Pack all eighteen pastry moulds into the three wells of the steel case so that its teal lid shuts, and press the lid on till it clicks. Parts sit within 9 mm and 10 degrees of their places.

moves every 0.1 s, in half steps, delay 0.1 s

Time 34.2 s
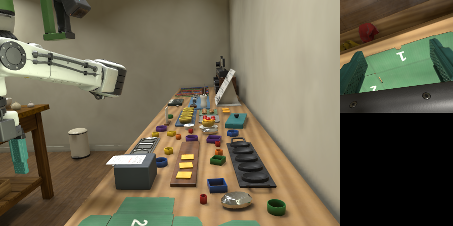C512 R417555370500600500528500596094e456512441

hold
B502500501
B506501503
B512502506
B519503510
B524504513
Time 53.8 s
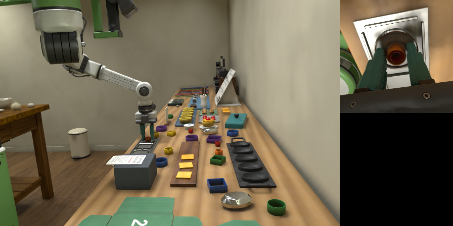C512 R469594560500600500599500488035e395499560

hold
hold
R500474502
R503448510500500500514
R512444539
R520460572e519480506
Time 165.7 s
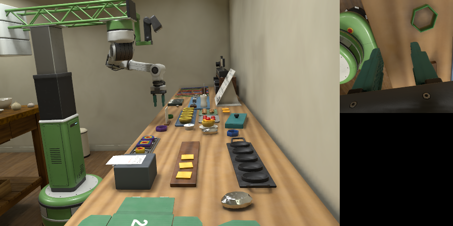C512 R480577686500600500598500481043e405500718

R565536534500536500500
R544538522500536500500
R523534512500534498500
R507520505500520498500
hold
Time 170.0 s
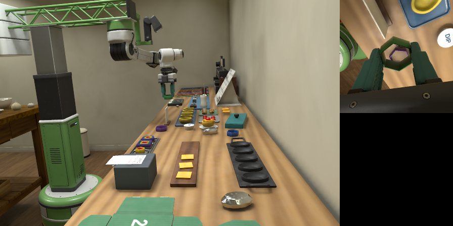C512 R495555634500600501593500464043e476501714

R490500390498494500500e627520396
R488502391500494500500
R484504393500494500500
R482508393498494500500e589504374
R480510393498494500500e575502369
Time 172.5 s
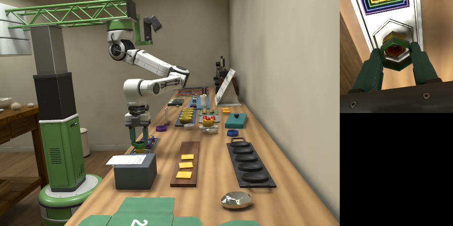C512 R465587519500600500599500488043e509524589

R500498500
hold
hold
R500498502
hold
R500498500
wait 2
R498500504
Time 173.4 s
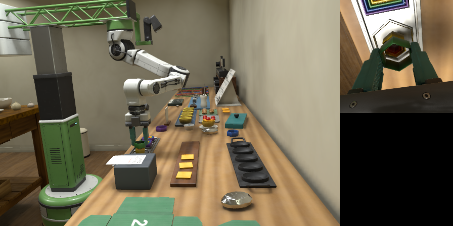C512 R465587519500600500599500488043e509524589

R497502506500502500500
R496504504
R498506500
R498516500
R500528500
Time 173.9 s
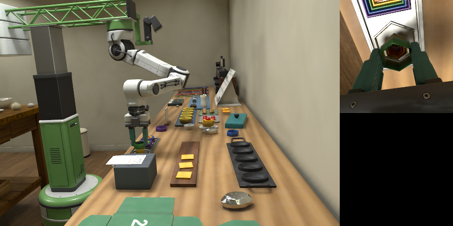C512 R464588520500600500599500487043e509525589

R500530500
R500524502
R500512500
R500504500
hold
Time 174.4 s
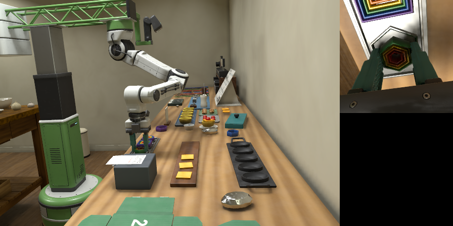C512 R464594520500600500599500487043e508528590

hold
R500498500500500500510
R500498500500500500508
hold
hold
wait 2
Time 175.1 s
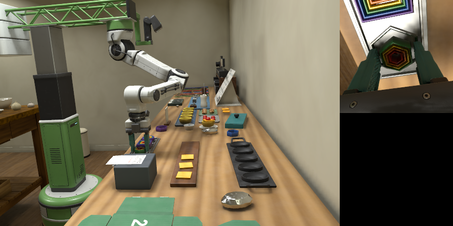C512 R464594520500600500599500487051e508528590

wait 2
R504476502
R515454507500500500514e518472504
R546456520500502500500
R575470535500506500500
R592482544500508500500
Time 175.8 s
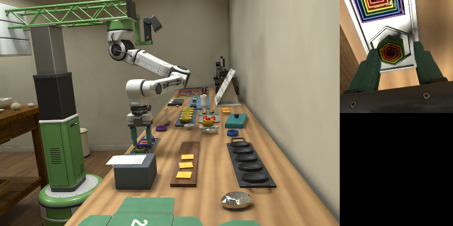C512 R469587522500600500599500486052e512524592

R594488546500508500500
R596492546502506500500e530480570
R596492544502506500500e526478568
R594494544500508500500e522480566
R594496544500508500500
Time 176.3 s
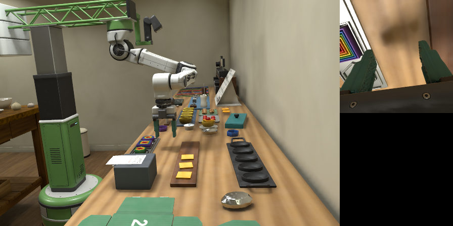C512 R494584534500600500598500480065e520519612

R594496546500506500500
R596498544500506500500
R596498544500508500500
R594500544500508498500e508482543
R594500546500506498500e508478539
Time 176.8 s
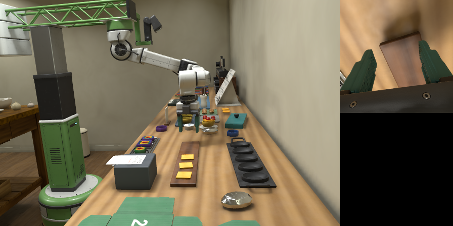C512 R520583545499600500596501473065e524516628

R596502546500506500500
R596502544500506500500
R594502544500506500500
R594504544500508500500
R596506544500508498500
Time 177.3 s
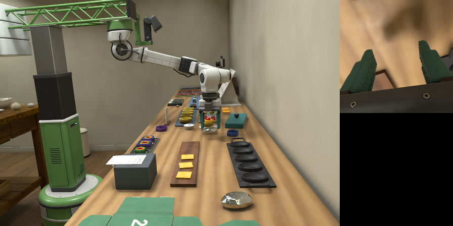C512 R545584557499600500595501467065e525513636

R594510544500506498500e502492502
R590514542500506498500e503492494
R569516532500508498500
R544516520500508500500
R521512510
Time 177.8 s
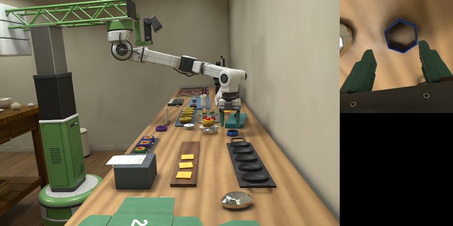C512 R569587568500600500592500461065e525512636

hold
hold
hold
hold
hold
R498514500
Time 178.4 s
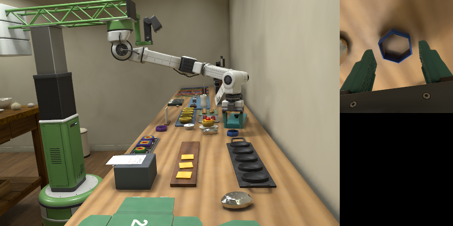C512 R572589570499600500591500459065e525513635

R498530500
R498532500
R498524500
R498514500500498498500
hold
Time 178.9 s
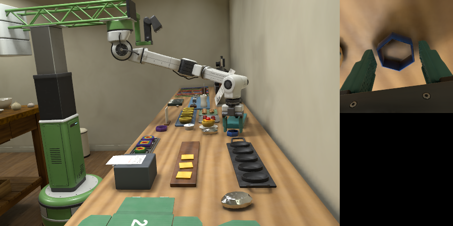C512 R572595570499600500591500459065e524516634

hold
R502498500500500500482
hold
R500500500
hold
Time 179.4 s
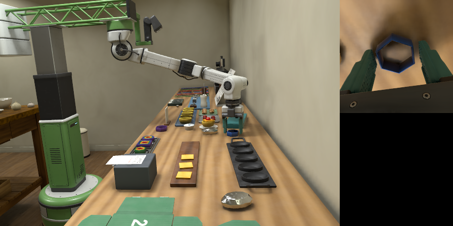C512 R572595570500600500592500460065e524516634

hold
hold
hold
hold
R498498500500500500494
hold
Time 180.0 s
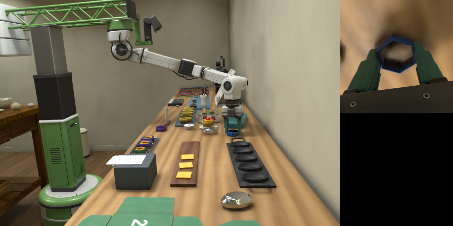C512 R572595570500600500592500460051e524516634

hold
hold
R490480495
R475462488
R446460475500498500500
R420472463502494502500e503488508
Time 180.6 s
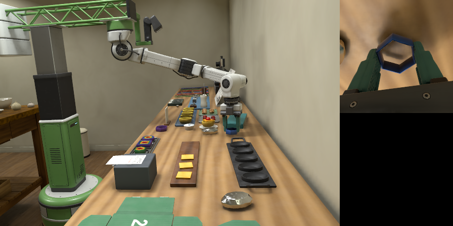C512 R569591568501600500592499460050e524515636

R406480456502494502500e502492500
R404484454500494502500e500498498
R404488456498492500500e499504492
R404490456500492500500e500504482
R404490456500494502500e500506474
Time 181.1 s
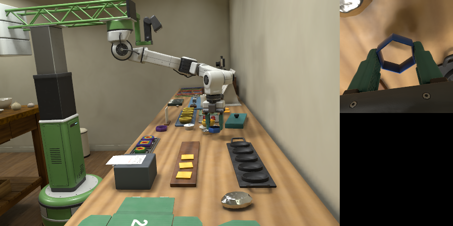C512 R545586558501600500594499466050e524513637

R406490454500494502500e499506468
R404492454500494500500
R404494456500492500500
R404494456500492500500
R404494454500494502500
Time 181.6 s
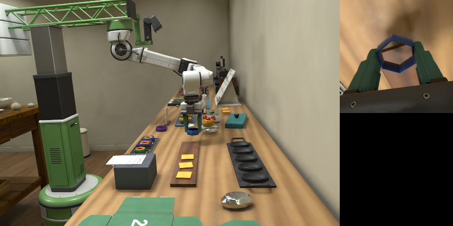C512 R520584546501600500596499472050e524516628

R404496454500494502500e491508441
R406498456500492500500e488506437
R404498456500492500500e484510433
R404498454500494500500
R404500454500494500500
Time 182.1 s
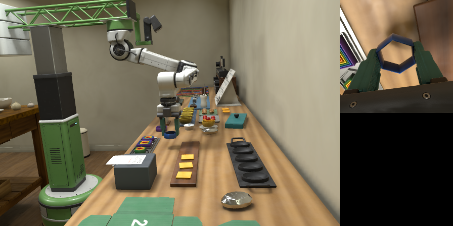C512 R494583534500600500598500479050e521518612

R404504456500494500500
R404508456498494500500e465514427
R410512458498492502500e464512431
R437516471500492502500e470514452
R467518485500494500500
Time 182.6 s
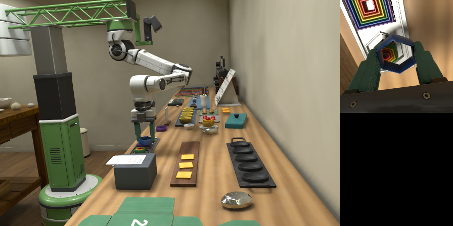C512 R468585522500600500599500485050e512522592

R488512495
hold
hold
R502500500
R502506500
R500518500
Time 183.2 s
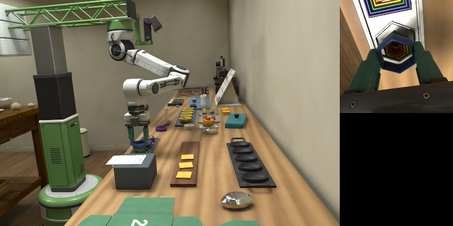C512 R464587520500600500599500487050e510524589

R500528502
R500528502
R500524500
R500514498
R500504500
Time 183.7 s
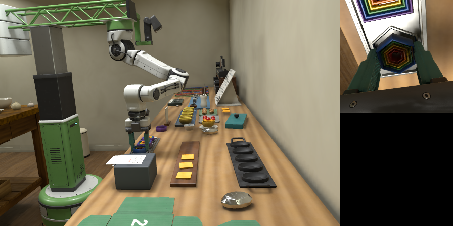C512 R464594520500600500599500487050e508527590

hold
hold
R500500500500500500510
R500500500500500500508
hold
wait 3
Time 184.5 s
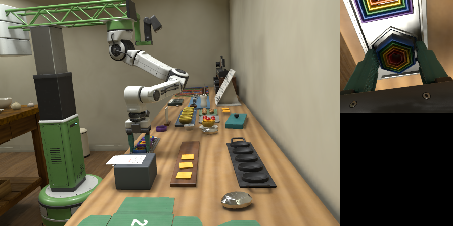C512 R464594520500600500599500487059e508528590

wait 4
R500474504
R501452514500500500514
R510454545502500500500e527478530
R515470581506500499500e535484557
R519480599506500499500
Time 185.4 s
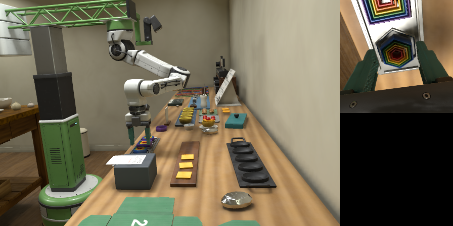C512 R465587525500600500599500487058e511525593

R519486603506502499500
R521490603508502499500
R521494603508500499500e523492582
R519496603508500499500e522488586
R519496605508500499500e516490591
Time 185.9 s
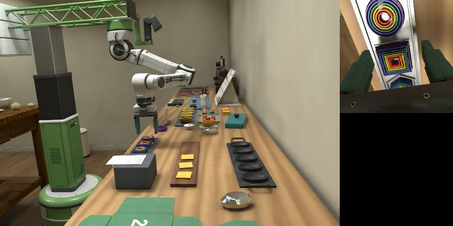C512 R471583551501600506599500487072e519523614

R521498603508502499500e512488593
R521500603506502499500e509480596
R519500603506500499500
R519502603508500499500
R521504601508500499500
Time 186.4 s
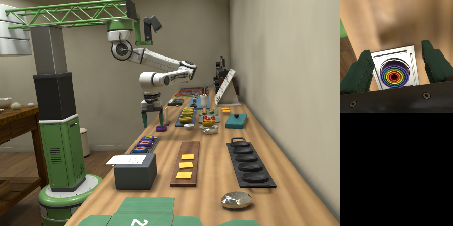C512 R476583579502599511599500486072e522519640

R521506601506502499500
R519508603506502499500
R519512597508500499500
R515516573508500499500
R510518547506500499500
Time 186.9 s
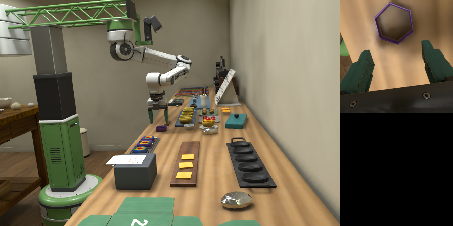C512 R482585606502599517599500485072e517511668

R504512524
R503504508502500500500
R500500500
hold
hold
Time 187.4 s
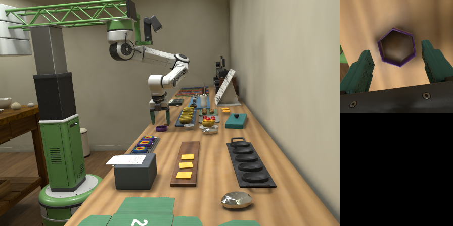C512 R483588612503598520599500485072e515510674

hold
hold
R500500498
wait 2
R500500500
Re504494496
hold
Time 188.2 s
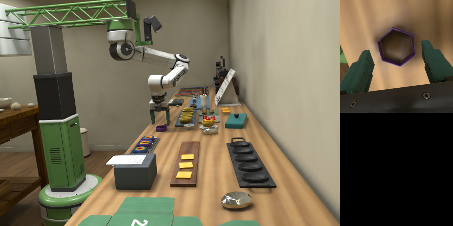C512 R483588612503598520599500485072e515510673

hold
R500516504500498500500
R501530506
R501532506500498500500
R501524506
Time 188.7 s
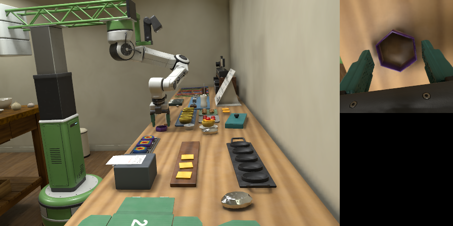C512 R483592613503598520599500486072e515511673

R500514504
hold
hold
R500498500500500500482
hold
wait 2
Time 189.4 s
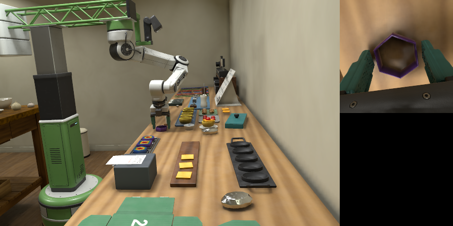C512 R483595614503598520599500486072e514512674

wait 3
R500500500500500500494
hold
hold
R497480486
R493462466
R487462439
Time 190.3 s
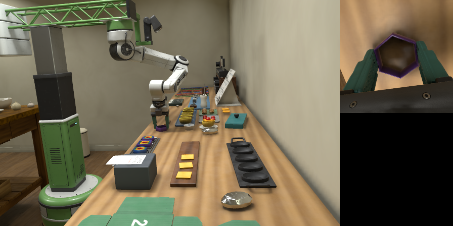C512 R483593613502598520599500486058e514512673

R482470415
R481478401
R479484397
R479486397e514524382
R479488399e508516385
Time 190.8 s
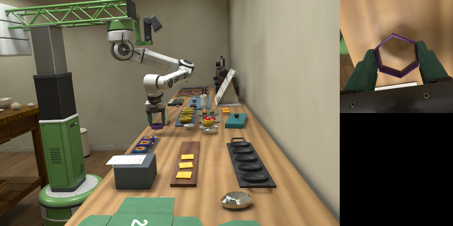C512 R479586591502598520599500486058e521519648

R479490399e508496383
R479492399e505480381
R479492397498498498500e494486388
R479494397e483498397
R479496397e477500404
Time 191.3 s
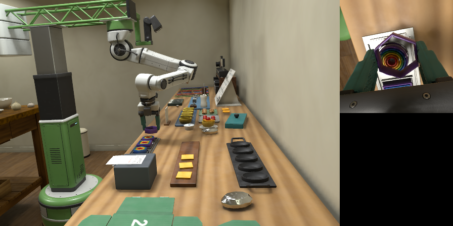C512 R473583563503598520599500487058e522518616

R479498397e472500406
R479498399e468498410
R479502399e462498413
R481506397e459498417
R481512403e455498424
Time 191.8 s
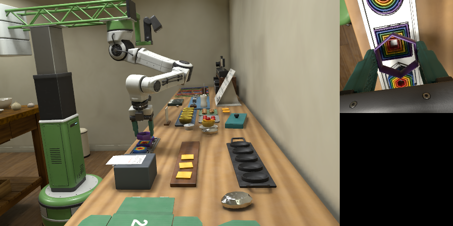C512 R467583536503598520599500487058e514518591

R486518435e465502449
R493520466
R499514488
hold
hold
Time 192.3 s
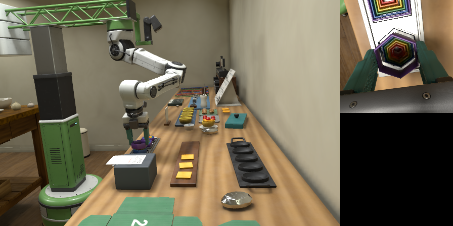C512 R464587521503598520599500487058e506519579

hold
hold
hold
R502498502
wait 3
R498502500500498500500
R498508500
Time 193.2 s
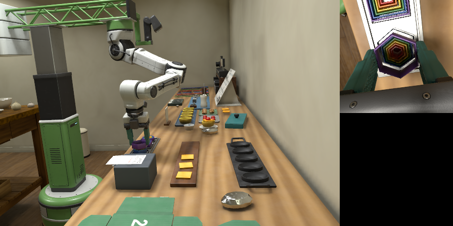C512 R464586521503598520599500487058e506519579

R500518500
R500528500
R500530500
R500524500
R500514500
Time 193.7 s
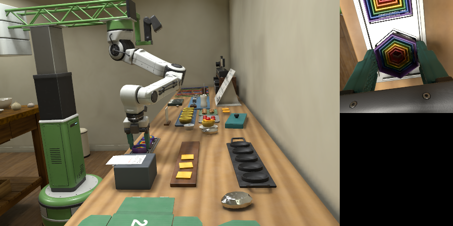C512 R464592521503598520599500488058e505522579

hold
hold
R500500500
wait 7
R500500500500500500510
R500500500500500500508
hold
hold
hold
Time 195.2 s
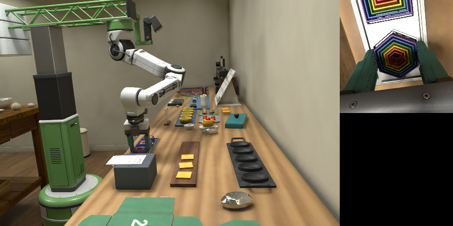C512 R464594521502598520599500488061e504522579

hold
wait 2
R504474504
R513452513500500500481
R539452535498502500500
R565466558
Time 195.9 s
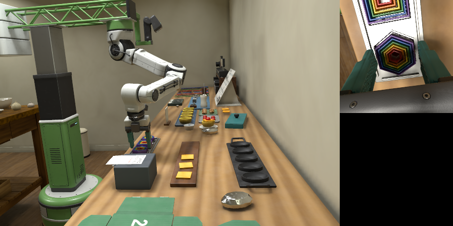C512 R466588522503598519599500488058e506520581

R581474571498504500500e556480589
R581478573496504500500e553478596
R581480571496504502500e545480598
R581482571498504502500e537482599
R581484571498504500500e529480598
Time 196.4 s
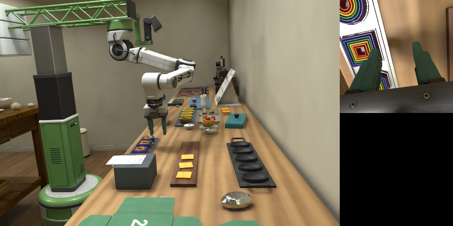C512 R486581540503599516599500485047e520515604

R583484573498504500500e523478598
R583486573498504500500e517478599
R581488571496504500500e511480597
R583488571e505480596
R583488573498504500500e498482591
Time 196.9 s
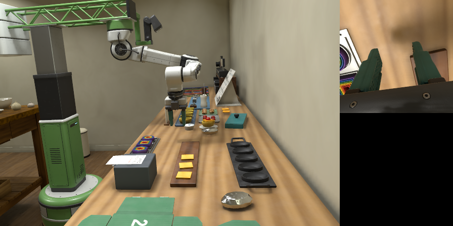C512 R508578559502599513598500481047e526510631

R583488571498504500500e496476587
R583490571496504500500
R581490573496504500500
R583490573496504500500
R583492571498504500500
